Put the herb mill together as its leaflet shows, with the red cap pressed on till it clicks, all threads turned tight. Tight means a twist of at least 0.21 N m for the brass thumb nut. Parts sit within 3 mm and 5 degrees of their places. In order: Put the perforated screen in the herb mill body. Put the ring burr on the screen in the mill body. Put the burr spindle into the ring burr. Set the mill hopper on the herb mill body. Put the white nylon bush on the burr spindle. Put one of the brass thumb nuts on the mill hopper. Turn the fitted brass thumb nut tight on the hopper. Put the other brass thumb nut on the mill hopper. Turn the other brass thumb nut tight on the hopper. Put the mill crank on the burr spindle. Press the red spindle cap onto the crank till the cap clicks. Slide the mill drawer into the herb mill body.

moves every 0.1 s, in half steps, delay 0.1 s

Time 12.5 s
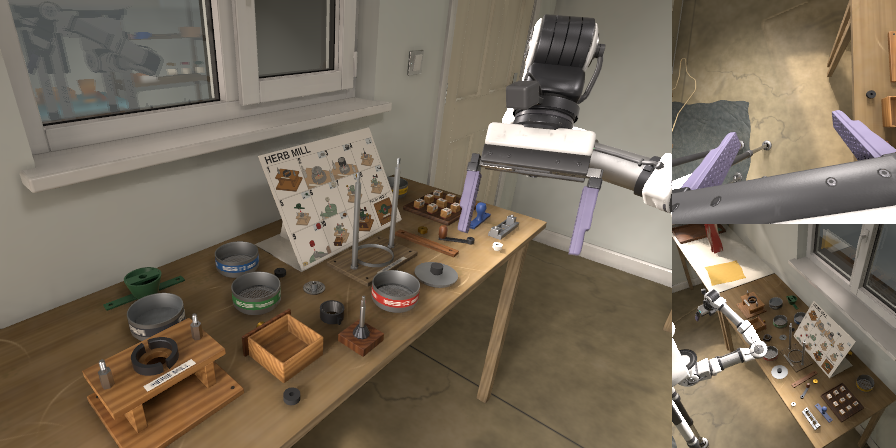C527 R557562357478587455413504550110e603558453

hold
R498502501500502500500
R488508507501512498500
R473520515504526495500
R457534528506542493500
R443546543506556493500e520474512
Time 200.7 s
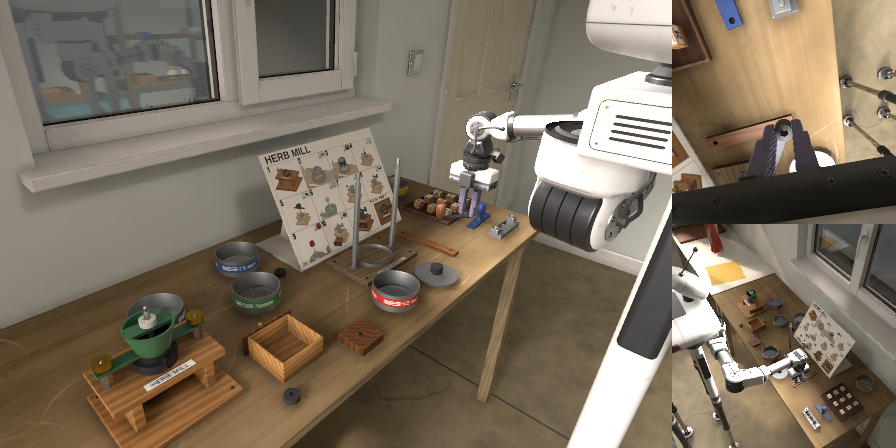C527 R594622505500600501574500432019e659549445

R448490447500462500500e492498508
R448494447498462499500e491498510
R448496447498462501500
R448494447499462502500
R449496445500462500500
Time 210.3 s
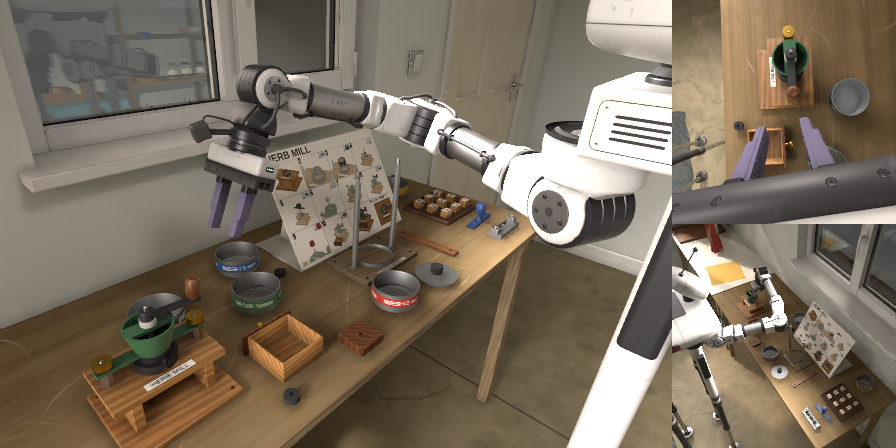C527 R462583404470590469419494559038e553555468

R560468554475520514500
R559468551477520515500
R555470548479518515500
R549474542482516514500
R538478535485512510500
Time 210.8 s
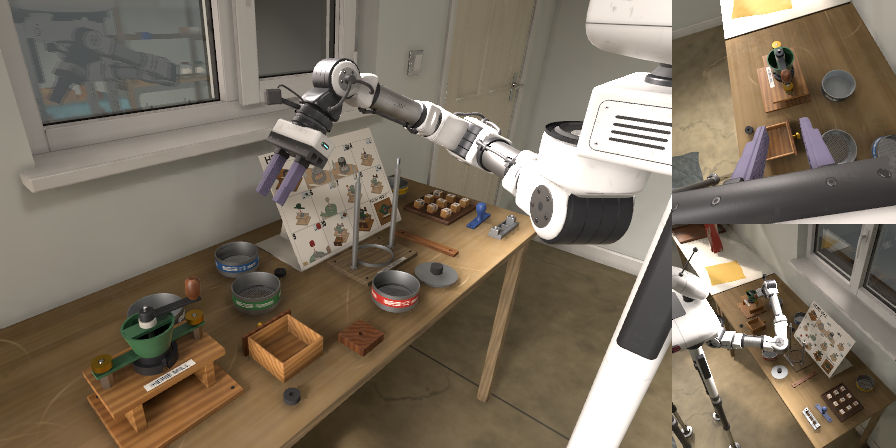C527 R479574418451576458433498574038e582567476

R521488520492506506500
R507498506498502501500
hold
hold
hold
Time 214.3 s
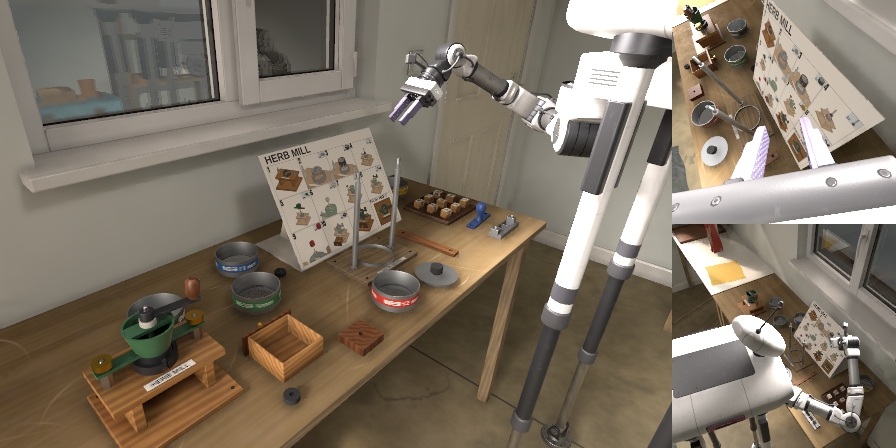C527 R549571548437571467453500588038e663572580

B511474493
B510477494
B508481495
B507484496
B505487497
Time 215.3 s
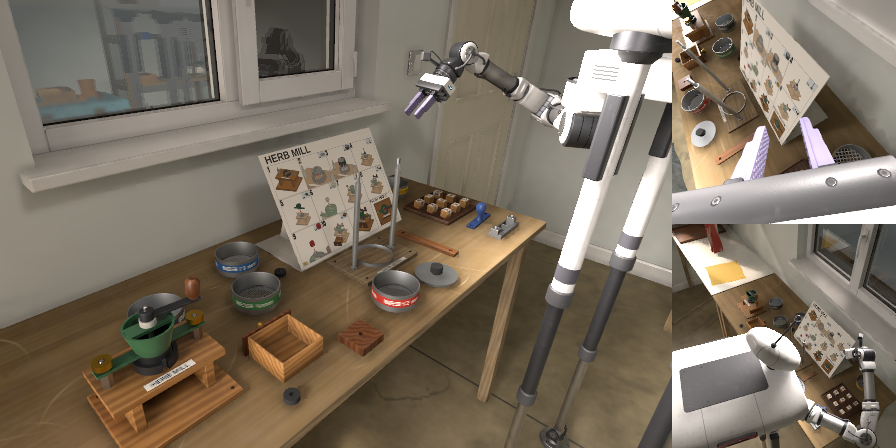C527 R561571567436571469456500590038e678572597

R492534512496496505500
R483566524493492511500
R477584533492490514500
R474588534492490514500
R472588534492490514500
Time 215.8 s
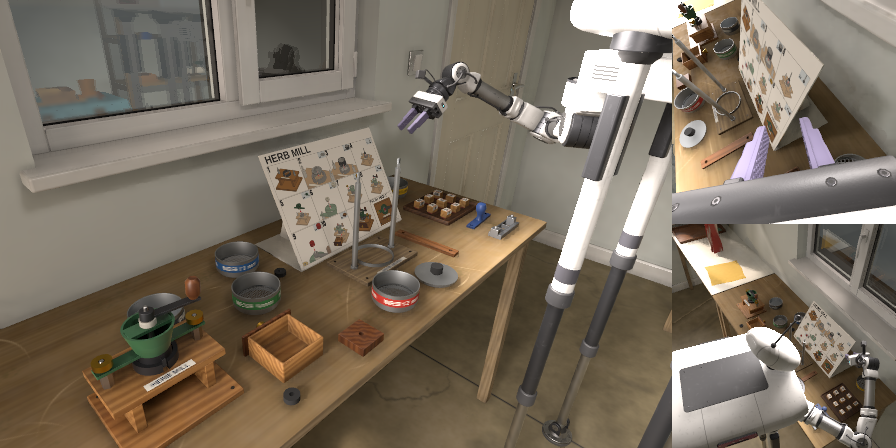C527 R558586573433564462450500587038e678585595

R468586535492490514500
R463584538492488514500
R458582538492488514500
R450576538491490512500
R441570536491490512500
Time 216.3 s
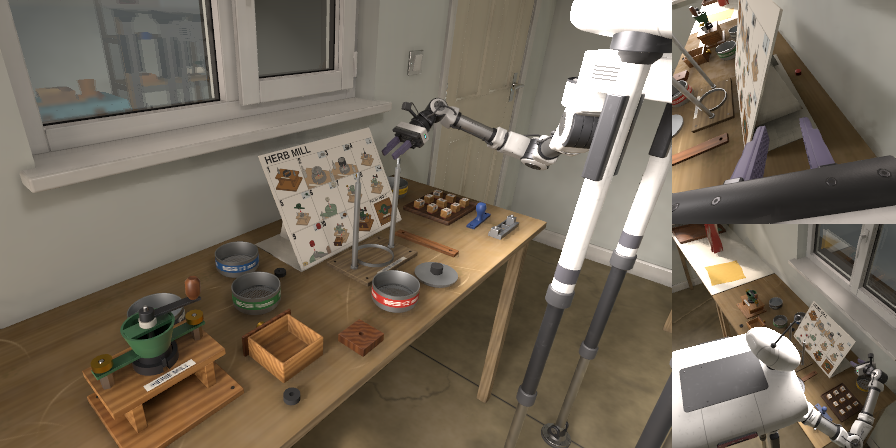C527 R548609583430550449441500581038e672605588

R429560526490490514500
R420550513490490514500
R416538498491492512500
R419524486491492510500
R432512482494496507500
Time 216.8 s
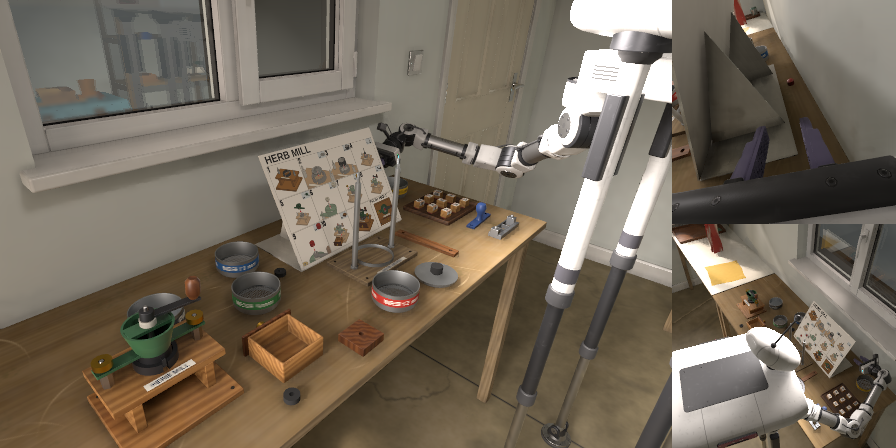C527 R527623587431537438433500575038e651612585

R449504482
R470500488
R486498496500500500500
hold
hold
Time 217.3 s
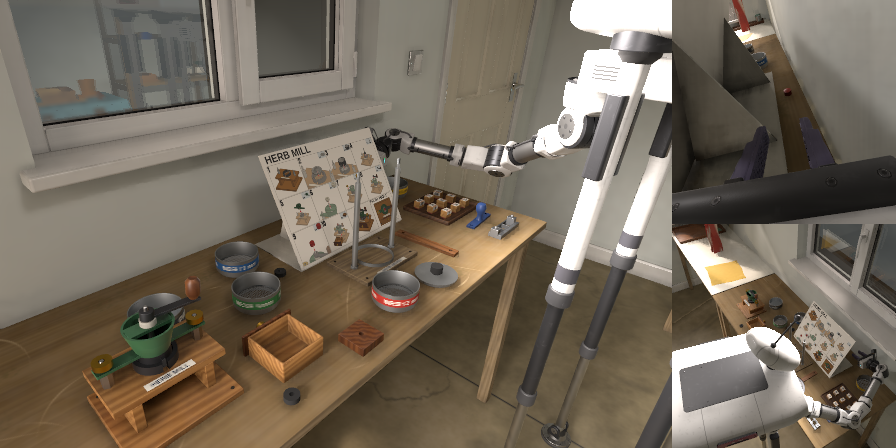C527 R518624584431534436432500574038e640611584

R500500500
hold
R495500495
R474496472500498500500
R450494449500496500500
R442494441500496500500
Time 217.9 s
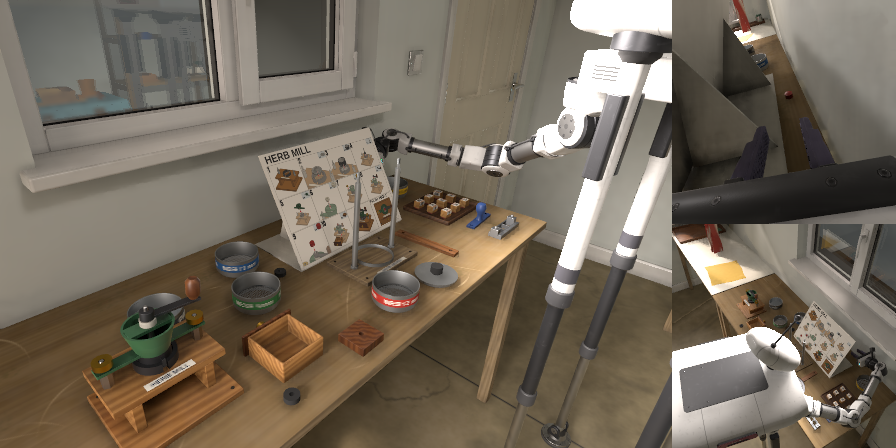C527 R514624580431534436432500573038e638610584

R445492444500496500500
R450490449501496498500
R452488454
R455488459502498501500
R459488462502498501500
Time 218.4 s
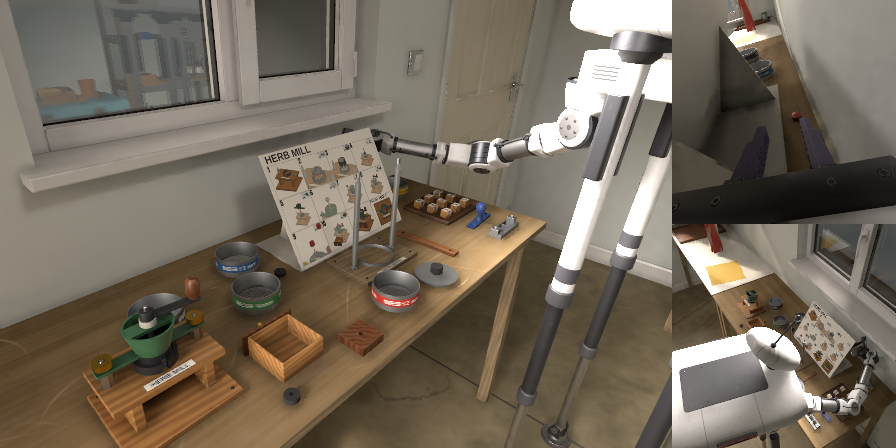C527 R499621566434535433429500570038e626607581

R461492460500498500500
R463498461
R463502461500498500500
R463506461
R465512461498500501500
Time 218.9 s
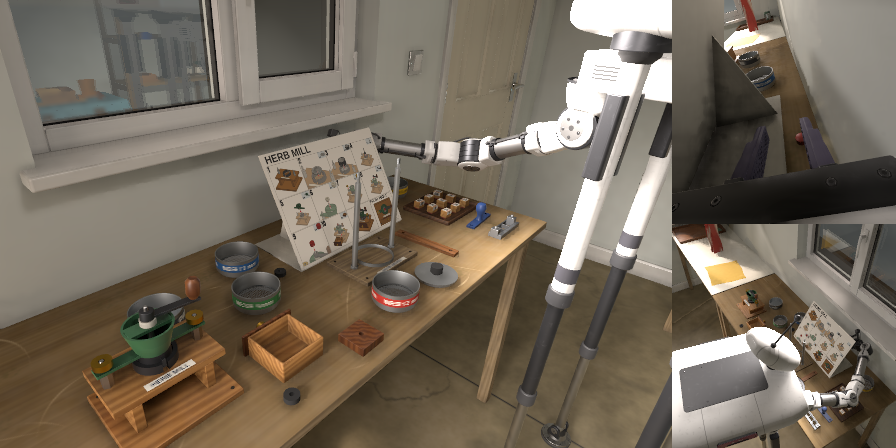C527 R488620555436535432427500569038e615604577

R467518462
R470524467
R472528472500502500500
R477536479500506500500
R481544487502506501500
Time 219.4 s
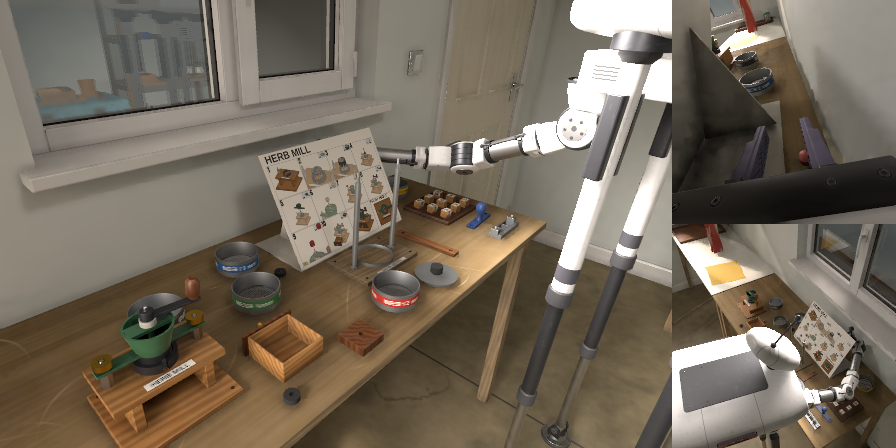C527 R480626546435534432428500570038e607605571

R487550494502508499500
R492550500503510497500
R495534503
R498516501
hold
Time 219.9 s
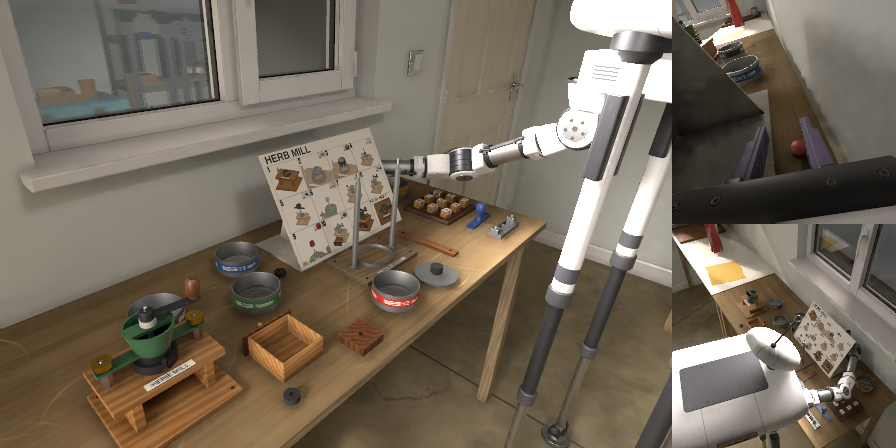C527 R477637546431536437433500574038e606609567

hold
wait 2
R495520503505506495500
R490538506509510488500
R492538506510510486500
R497528503509508490500
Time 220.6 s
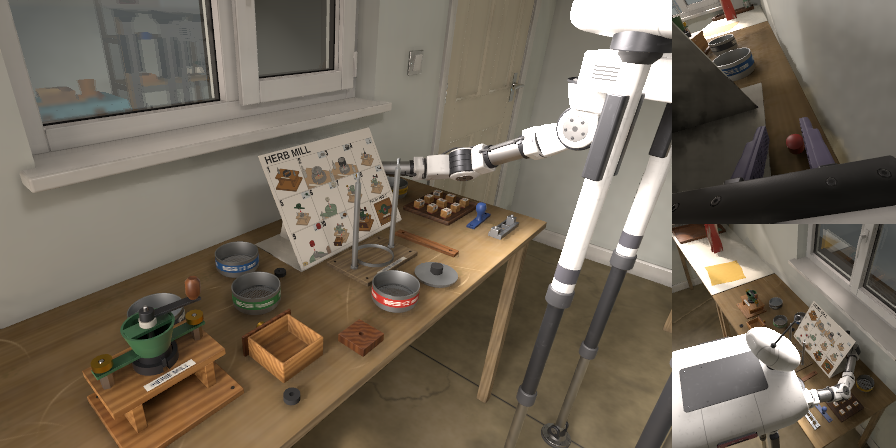C527 R476641546430541441435500576038e605608567

R499518502506504493500
R500512500504502495500
R498508499503502497500
hold
R500500500
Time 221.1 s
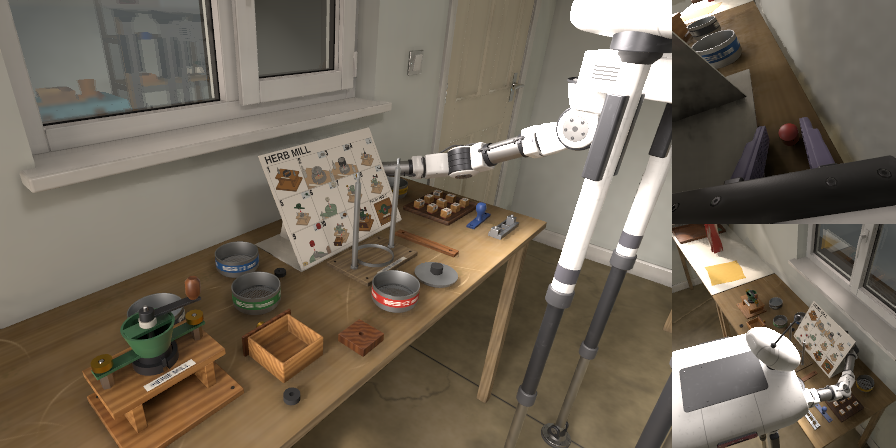C527 R475646547431548446439500579038e605607567

hold
R500500500500500500462
R500500500
hold
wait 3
R500496500499498502500
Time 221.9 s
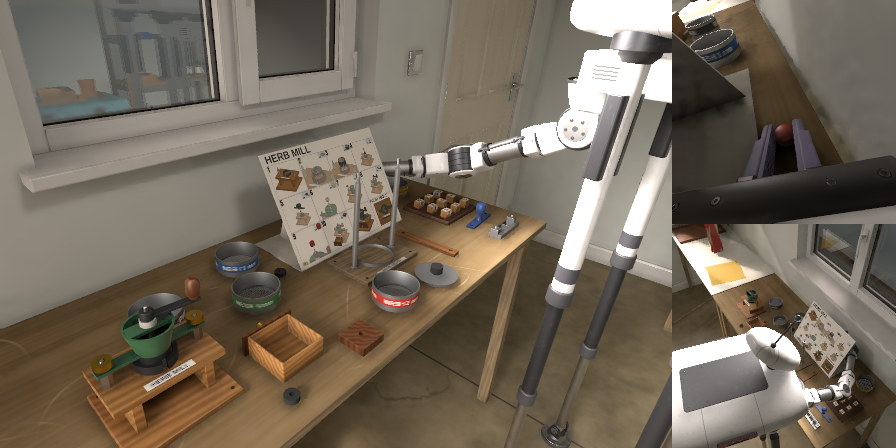C527 R475646547431548446439500579021e605607567

R502480499494496507500
R505462497489492511500
R509438496488488515500
R514424493488484515500
R517426498491484510500
